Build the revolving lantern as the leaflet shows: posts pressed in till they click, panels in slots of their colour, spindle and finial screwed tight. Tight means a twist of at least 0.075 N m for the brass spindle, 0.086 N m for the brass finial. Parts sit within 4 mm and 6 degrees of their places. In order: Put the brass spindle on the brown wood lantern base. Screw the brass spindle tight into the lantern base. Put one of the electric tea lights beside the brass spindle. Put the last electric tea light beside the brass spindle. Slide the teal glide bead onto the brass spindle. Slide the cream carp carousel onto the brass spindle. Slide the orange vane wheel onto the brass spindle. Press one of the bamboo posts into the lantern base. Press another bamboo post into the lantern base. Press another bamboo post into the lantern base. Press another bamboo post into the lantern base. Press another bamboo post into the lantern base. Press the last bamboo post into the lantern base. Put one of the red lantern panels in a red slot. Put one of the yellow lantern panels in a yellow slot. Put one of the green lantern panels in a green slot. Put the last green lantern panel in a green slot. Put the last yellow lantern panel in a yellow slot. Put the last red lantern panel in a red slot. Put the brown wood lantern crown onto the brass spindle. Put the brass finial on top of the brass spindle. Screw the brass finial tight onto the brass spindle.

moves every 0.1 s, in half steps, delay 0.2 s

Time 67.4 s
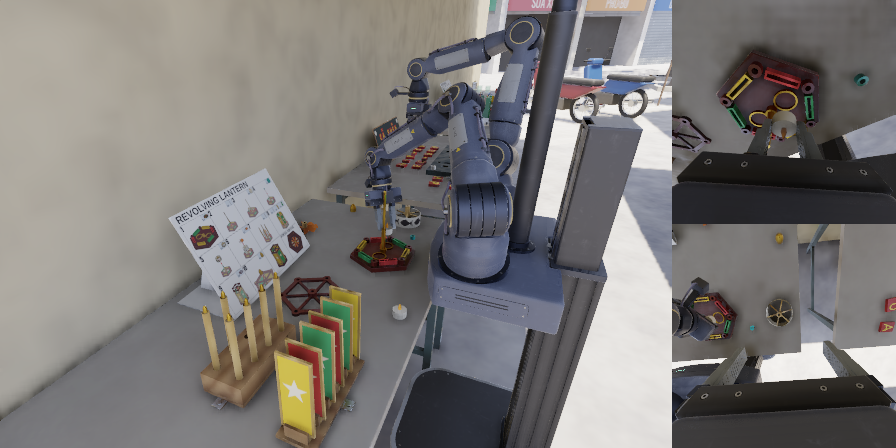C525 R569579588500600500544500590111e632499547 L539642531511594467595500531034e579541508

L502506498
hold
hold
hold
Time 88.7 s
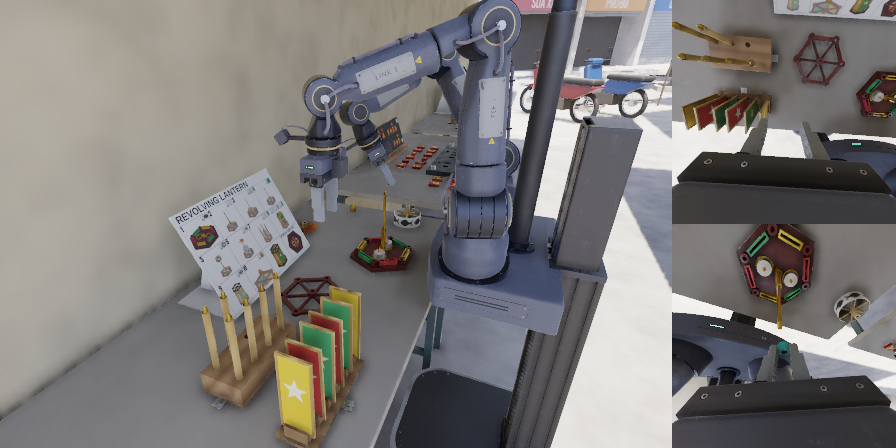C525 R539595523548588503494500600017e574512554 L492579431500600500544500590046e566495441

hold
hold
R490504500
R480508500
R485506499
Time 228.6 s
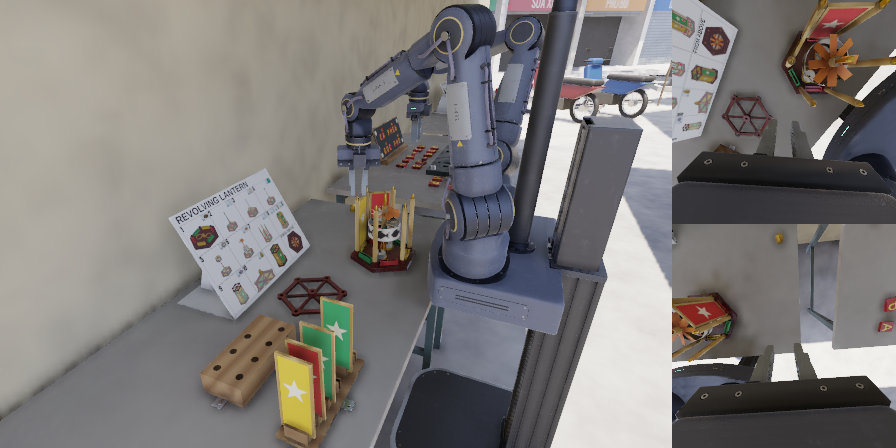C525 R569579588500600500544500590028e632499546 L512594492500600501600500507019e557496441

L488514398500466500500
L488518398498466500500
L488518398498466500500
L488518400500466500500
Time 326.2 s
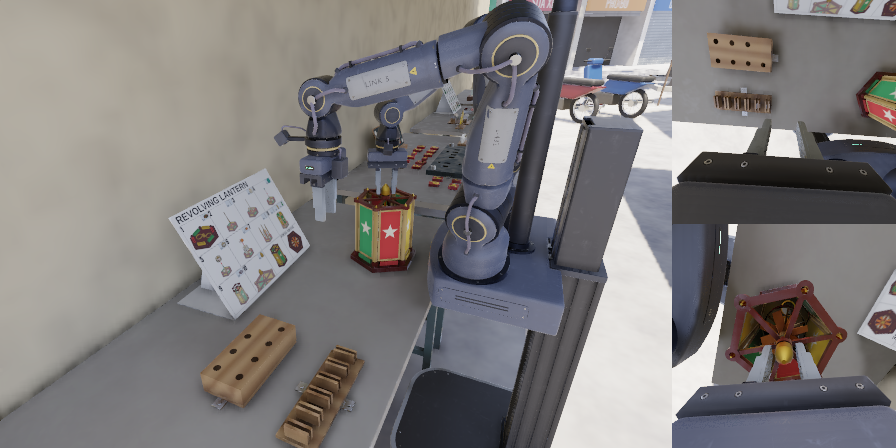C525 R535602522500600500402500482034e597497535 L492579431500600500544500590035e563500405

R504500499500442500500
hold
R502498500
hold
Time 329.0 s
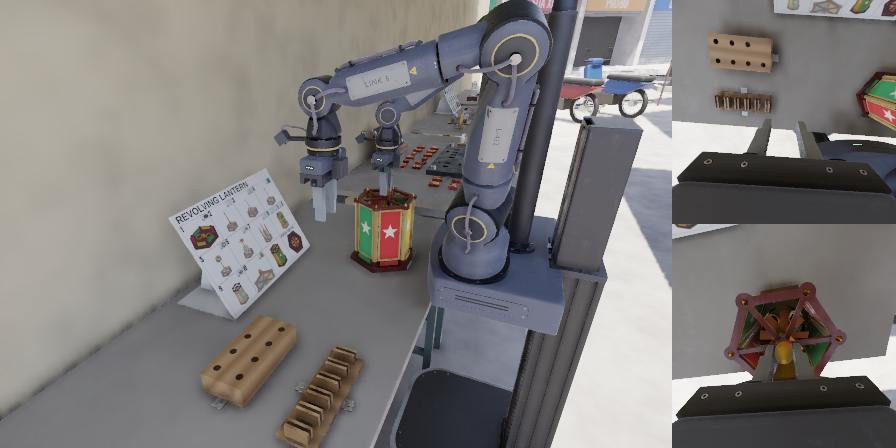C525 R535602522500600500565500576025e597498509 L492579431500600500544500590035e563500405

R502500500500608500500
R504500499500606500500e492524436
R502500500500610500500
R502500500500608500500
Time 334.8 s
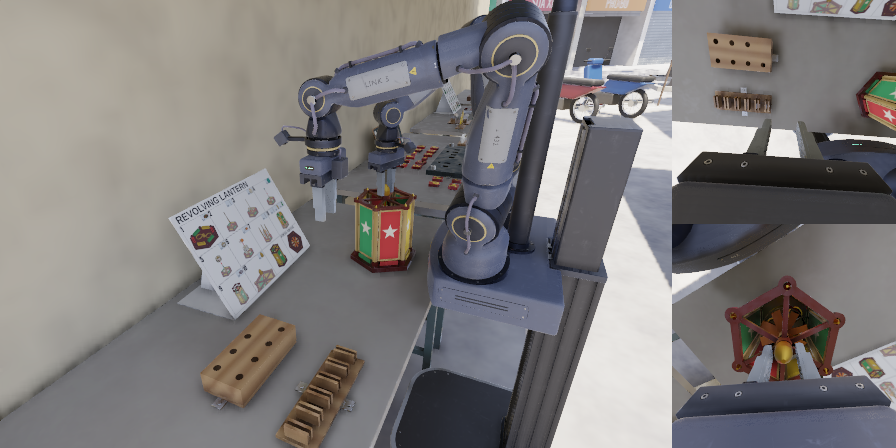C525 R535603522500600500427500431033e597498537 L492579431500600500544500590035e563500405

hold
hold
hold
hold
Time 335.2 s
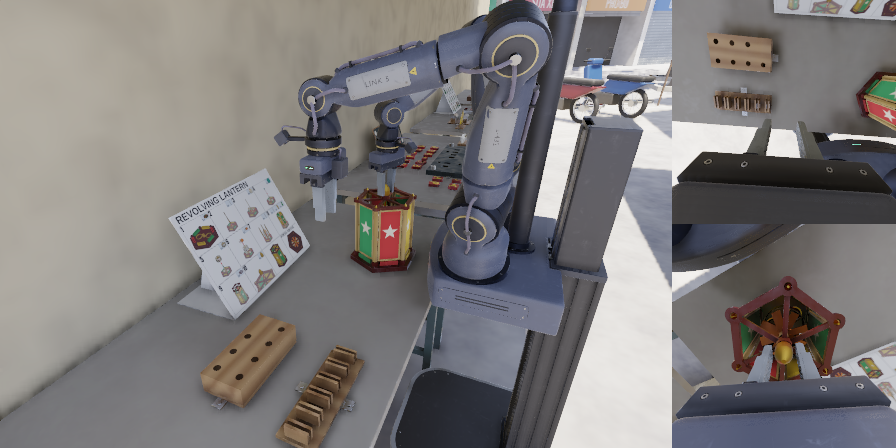C525 R535603522500600500427500431033e597498537 L492579431500600500544500590035e563500405

R502500502
hold
hold
R504498501500500500467
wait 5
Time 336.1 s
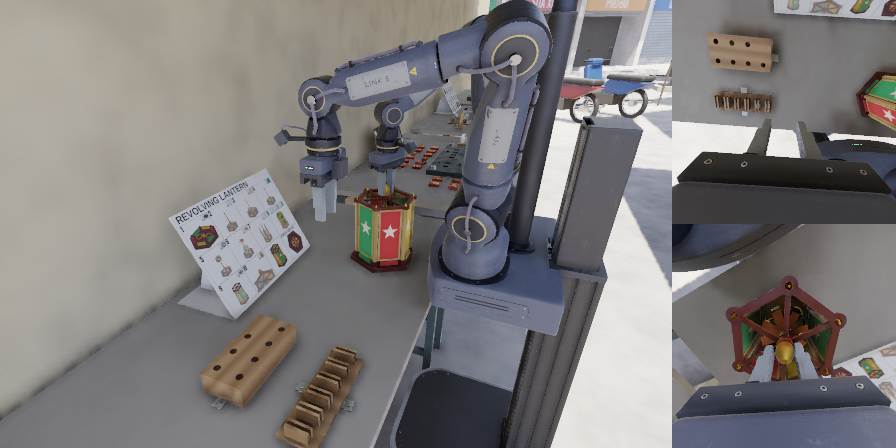C525 R535603522500600500427500431026e597498537 L492579431500600500544500590035e563500405

hold
R502500502500530500500
R502500502500574500500
R502500502500600500500
R502500502500608500500e502494471
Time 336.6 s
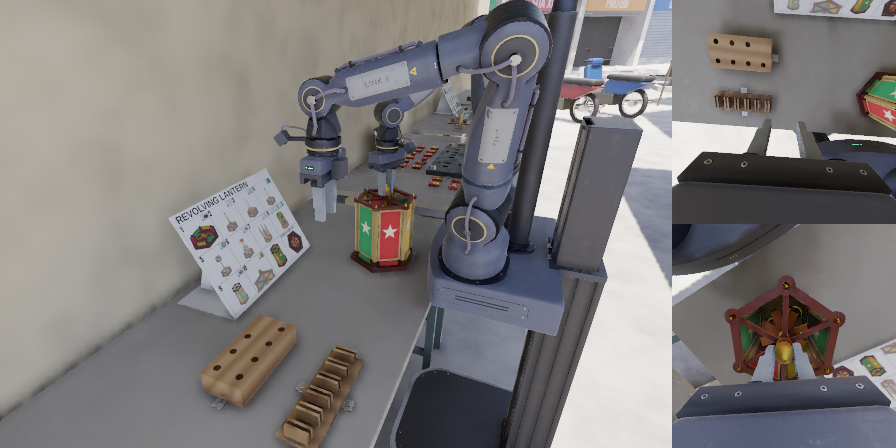C525 R535603523500600500417500444025e597497536 L492579431500600500544500590035e563500404

R502500502500610500500
R502500502500608500500
R502500502500610500500
R502500502500610500500e502498465
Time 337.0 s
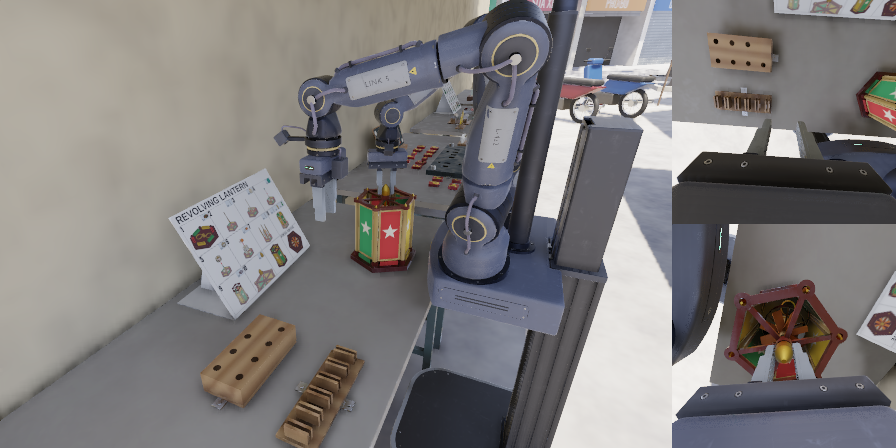C525 R535603523500600500402500521025e597497530 L492579431500600500544500590035e563500405

R502500502500610500500
R502500502500608500500
R502500502500610500500e501500457
R502500502500610500500
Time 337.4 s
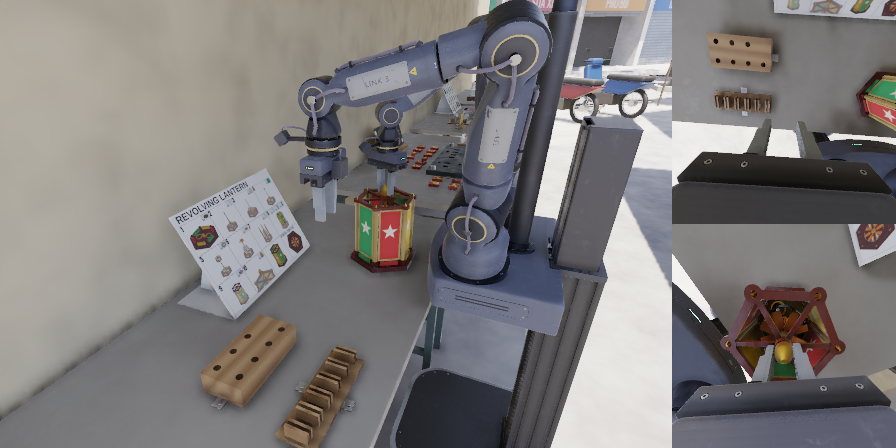C525 R535603523500600500449500586025e597496523 L492579431500600500544500590035e563500405

R502500502500610500500
R502500502500610500500
R502500502500610500500e498508443
R502500502500610500500
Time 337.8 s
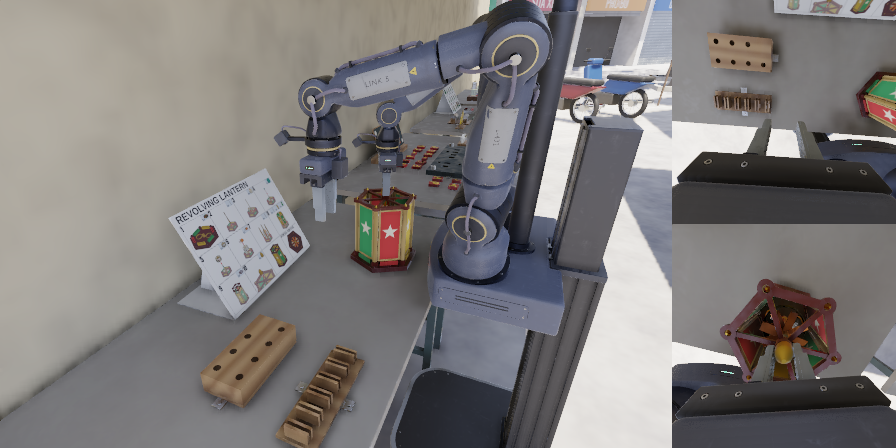C525 R535603522500600500518500598025e597497516 L492579431500600500544500590035e563500405

R502500502500608500500
R502500502500610500500
R502500502502608500500e491522432
R504500501502610500500
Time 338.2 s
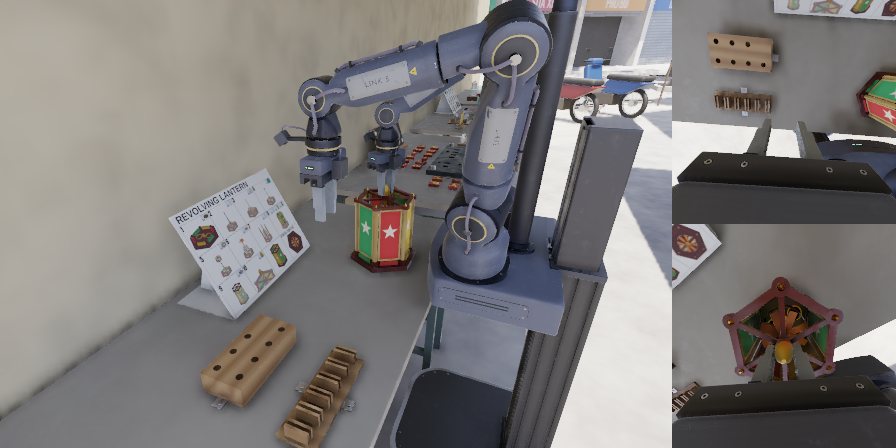C525 R535603522500600499590500544025e596500501 L492579431500600500544500590035e563500405

R504500501500608500500
R502500502500606500500
R502500502500610500500e483540432
R504500501500610500500
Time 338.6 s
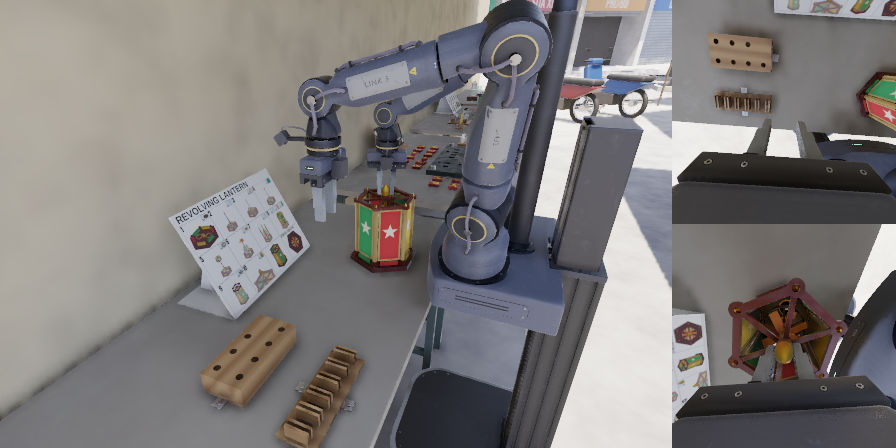C525 R535603522500600500593500464025e594506487 L492579431500600500544500590035e563500405

R504500501500610500500
R504500501502610500500
R502500502502610500500
R502500502500608500500
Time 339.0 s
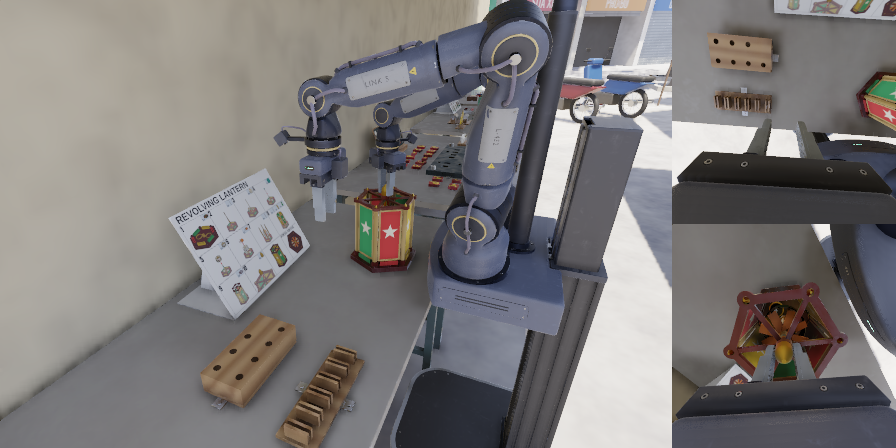C525 R535603522500600500536500407025e590515474 L492579431500600500544500590035e563500405

R504500501500608500500e476554456
R504500501500608500500
R502500502500580500500
R502500502500536500500
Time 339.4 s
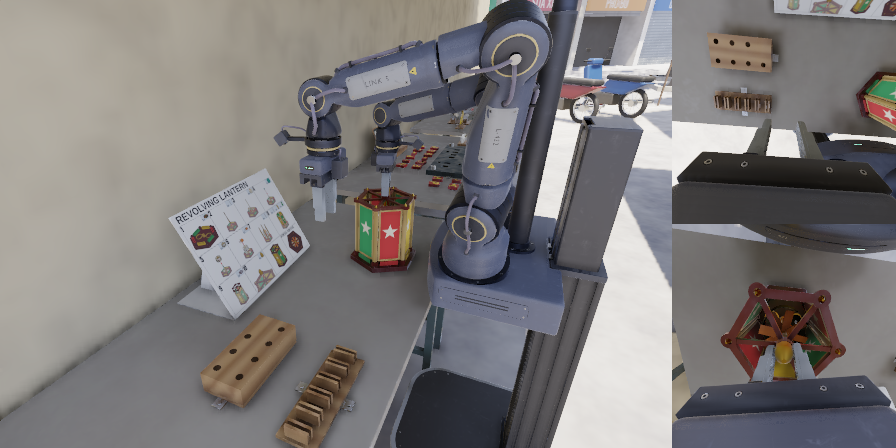C525 R535603522500600500456500410025e585526465 L492579431500600500544500590035e563500405

hold
hold
R504500501500500500510
R504500501500500500508
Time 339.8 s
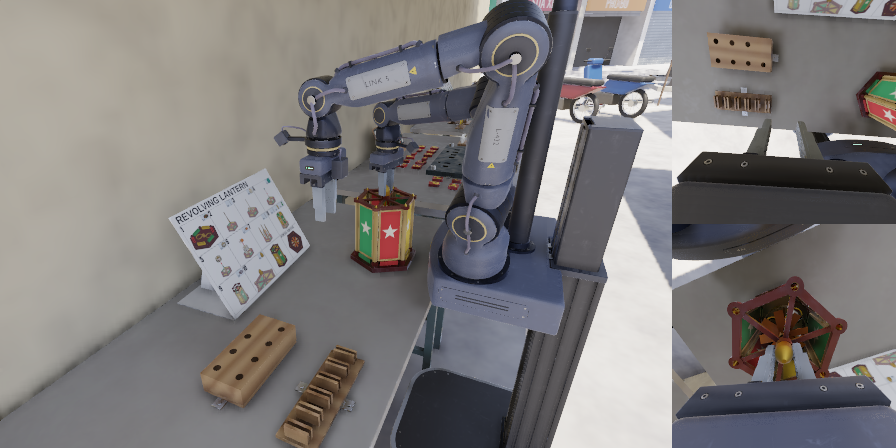C525 R535603522500600500434500424025e584528464 L492579431500600500544500590035e563500405

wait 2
R502500502
hold
R502498502500490500500
R502498502500452500500
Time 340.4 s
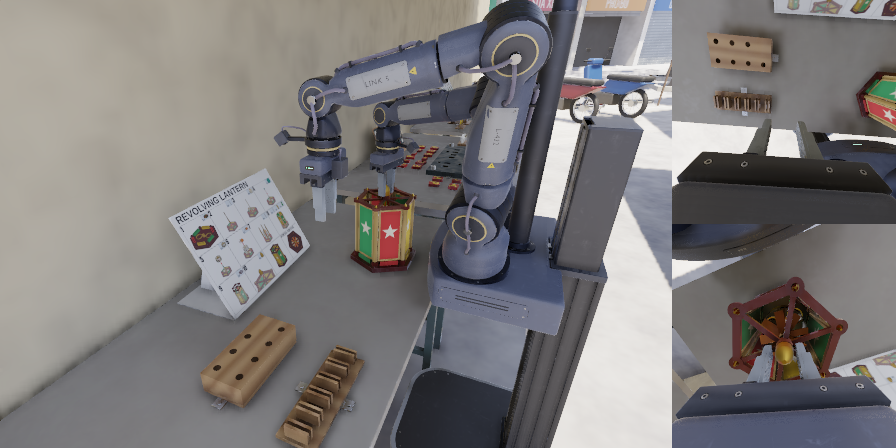C525 R535603522500600500435500424033e584528464 L492579431500600500544500590035e563500405

R502500502500412500500e516464525
R502500502500396500500
R502498500500392500500
R502498500500394500500
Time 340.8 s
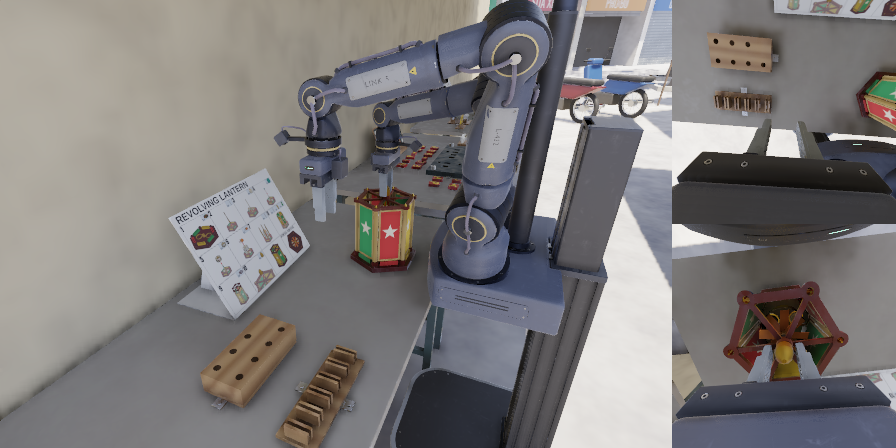C525 R535603523500600500474500403033e587521469 L492579431500600500544500590035e563500405

R504498501500394500500
R504498501500394500500
R502498502500394502500e517462549
R502498502500394502500
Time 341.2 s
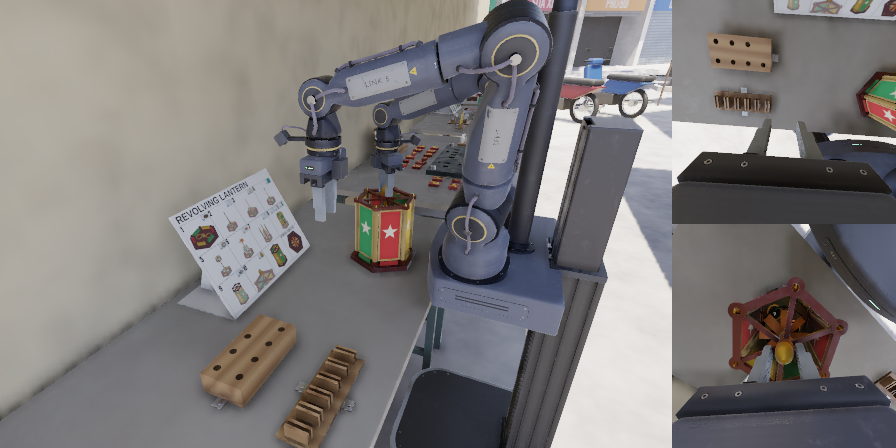C525 R535603522500600500552500414033e592511480 L492579431500600500544500590035e563500405

R502500502500394500500
R502500502500392500500
R502498502500394500500
R504498501500392500500
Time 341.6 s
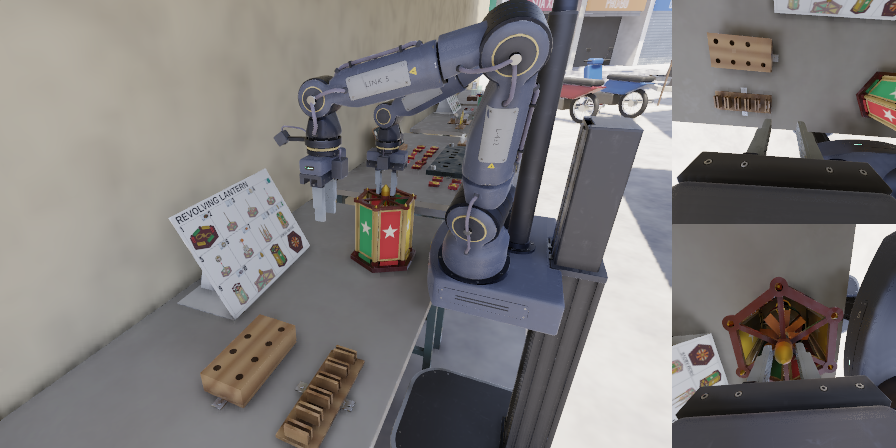C525 R535603523500600500597500477033e595503492 L492579431500600500544500590035e563500405

R502498502500396500500e506482554
R502500502500396500500
R502500500500396500500
R504498499500396500500
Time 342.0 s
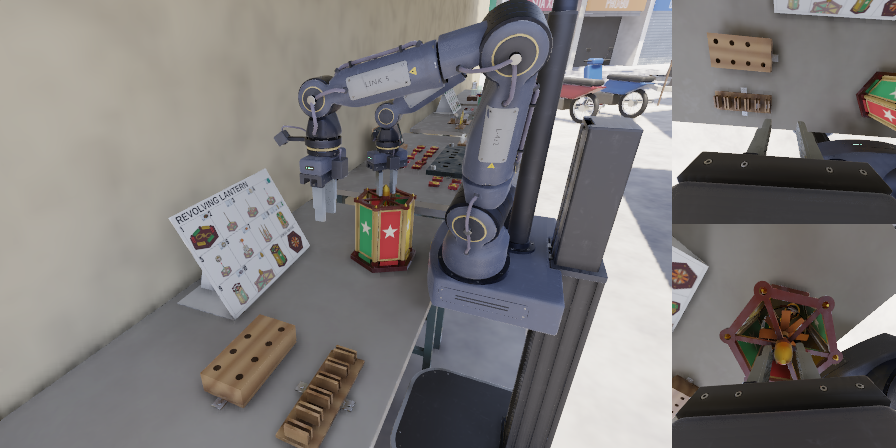C525 R535603523500600500583500555033e597499505 L492579431500600500544500590035e563500405

R502498502500396500500
R502498502500392500500e500494545
R502498502500394500500
R504500499500396500500
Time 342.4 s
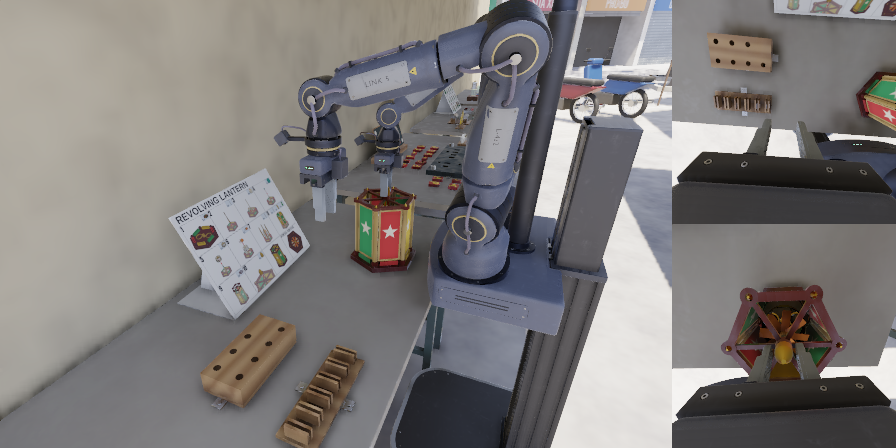C525 R535603523500600500528500596033e597497515 L492579431500600500544500590035e563500405

R504500501500394500500
R502498502500392500500e501502533
R502498500500392500500
R502500500500392500500
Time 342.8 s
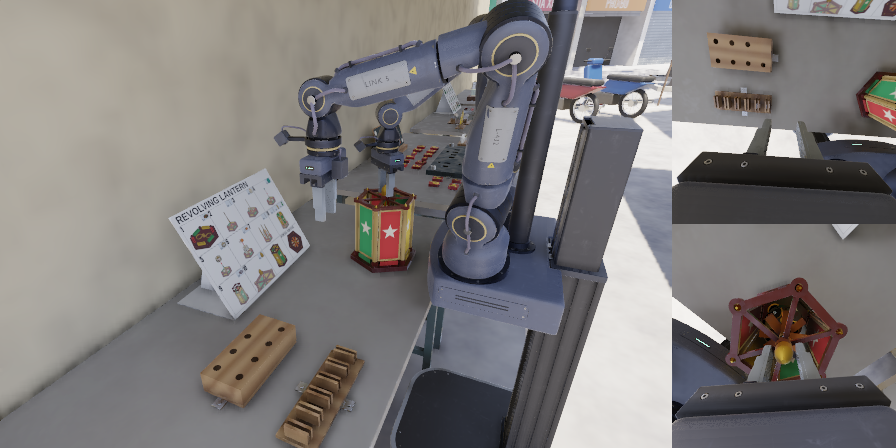C525 R535603523500600500442500582033e597496526 L492579431500600500544500590035e563500405

R502498502500404500500
R502498502500444500500
R502498500500482502500
hold
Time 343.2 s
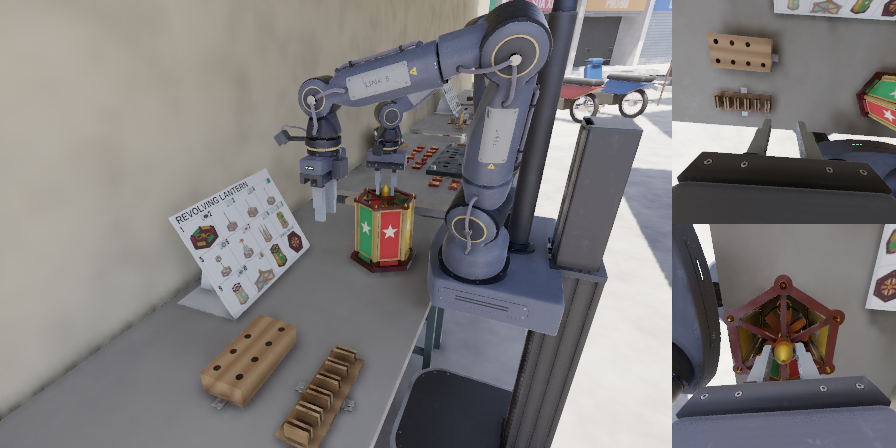C525 R535603523500600500402500522033e597497531 L492579431500600500544500590035e563500405

R504500499
R504500501500502500487
hold
hold
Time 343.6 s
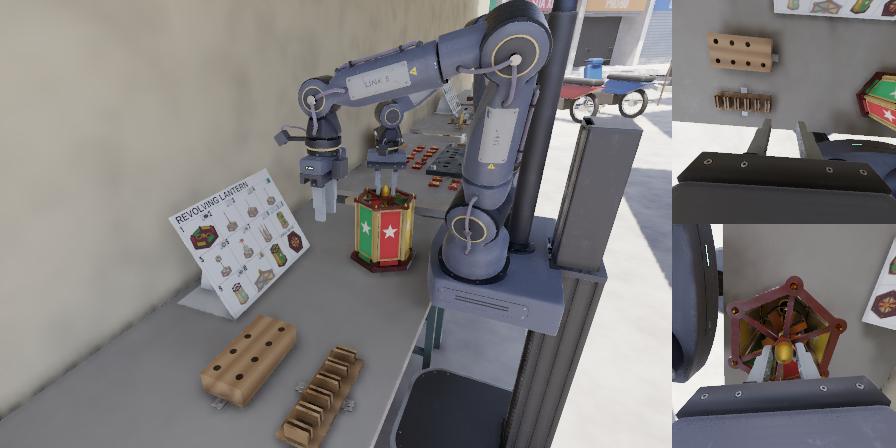C525 R535603523500600500402500519033e597497531 L492579431500600500544500590035e563500405

hold
hold
hold
R502498500500510500500
R502500500500548500494
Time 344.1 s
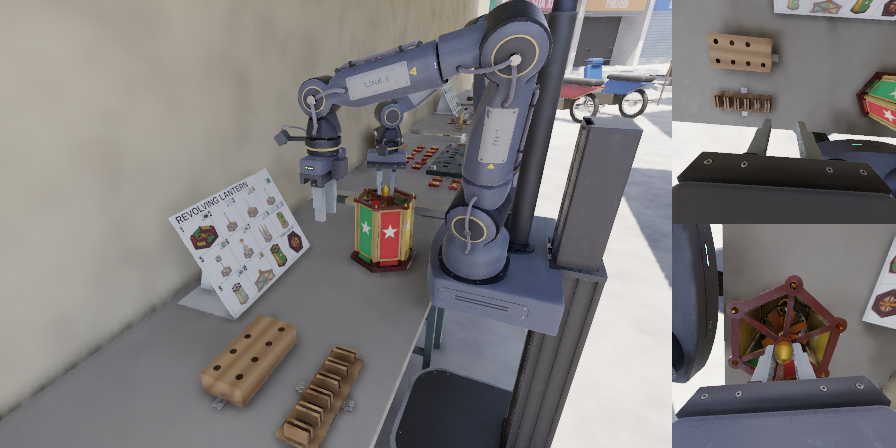C525 R535603523500600500402500519026e597497531 L492579431500600500544500590035e563500405

R502500500500586500500e500496471
R502500500500602500500
R502500500500606500500
R502500500500608500500e502500461
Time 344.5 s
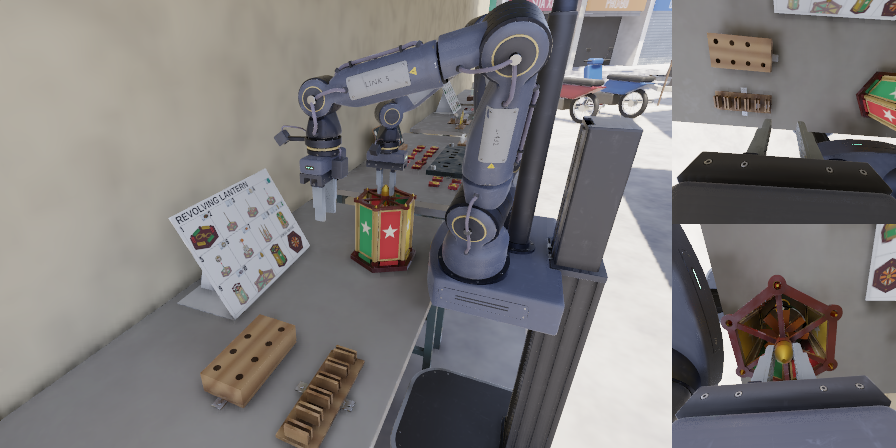C525 R535603523500600500419500559026e597496527 L492579431500600500544500590035e563500405

R502500500500606500500
R502500502500608500500
R502502502500606500500e498504453
R502502502500604500500
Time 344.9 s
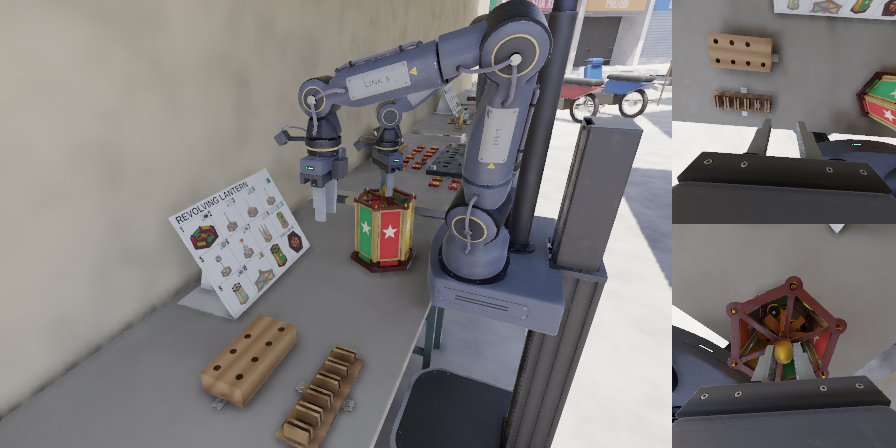C525 R535603522500600500488500599026e597497518 L492579431500600500544500590035e563500405

R502500502500606500500
R502500502500608500500
R502500502500596500500e494512444
R502500502500558500500
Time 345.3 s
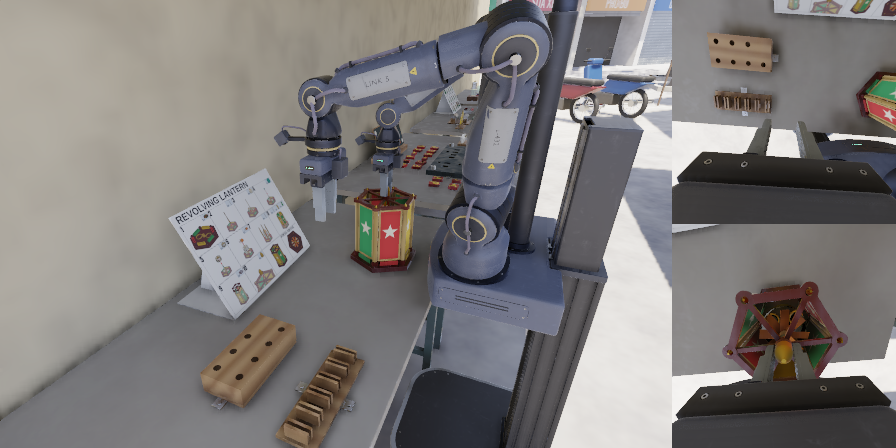C525 R535603522500600499562500578026e597498508 L492579431500600500544500590035e563500405

R502500502502520500500
hold
hold
R502500502500500500511
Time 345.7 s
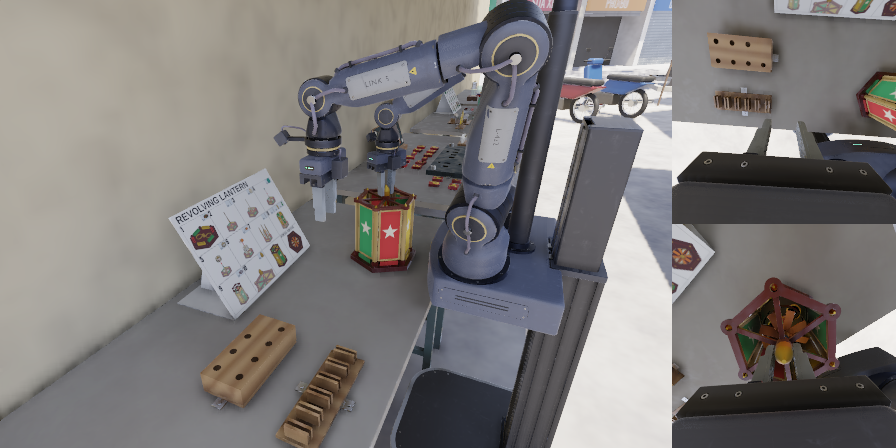C525 R535603522500600500586500552025e596499503 L492579431500600500544500590035e563500405

hold
hold
hold
hold
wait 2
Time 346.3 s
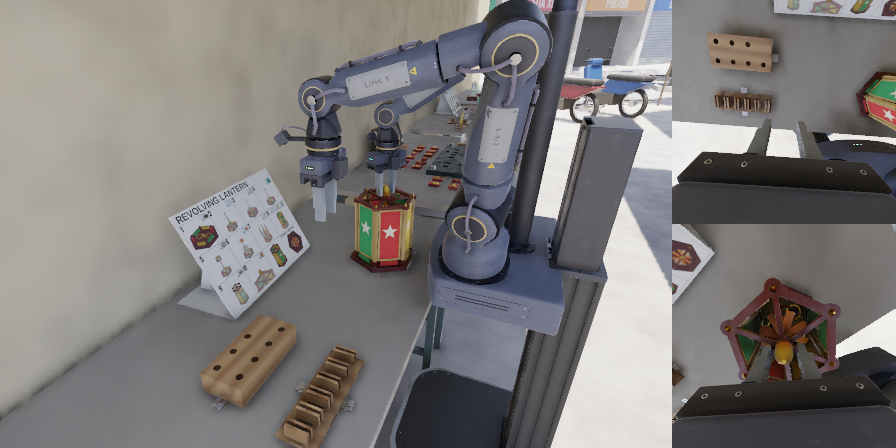C525 R535603523500600500586500552036e596499503 L492579431500600500544500590035e563500405

hold
R504476501500500502524
R508452498
R524438487
R545438472
R566448457
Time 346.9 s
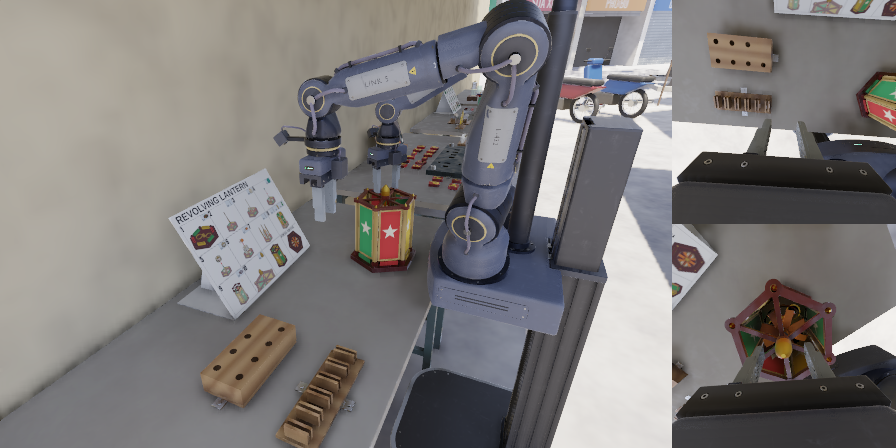C525 R536597522499600500586500551060e603497504 L492579431500600500544500590035e563500405

R581464447
R584476445e595502520
R579484448500500498500e582506519
R563490460e561506515
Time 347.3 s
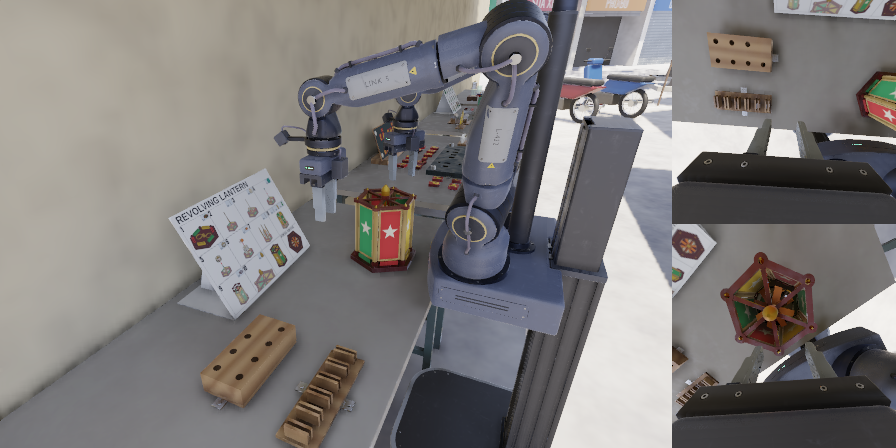C525 R548587514499600500586501552060e619496508 L492579431500600500544500590035e563500405

R545494472
R524498487
R509500496
hold
